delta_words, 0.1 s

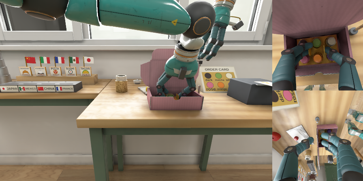R 241 6 470, -25 97 0, -1 0 -100, 20, tips 0 -19 146, 12 18 147, -12 18 146. L 128 137 422, -1 87 49, 98 10 -15, 37, tips 0 28 145, 12 -21 145, -12 -31 147. Base. Head 8 16. Camera 173, 0 28 96, 100 0 0

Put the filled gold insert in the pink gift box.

R right 0 close 1t500500500i500500500m500499499 L right 0 tipaway 0 open 6t500504500i500495500m500497500 B500500500
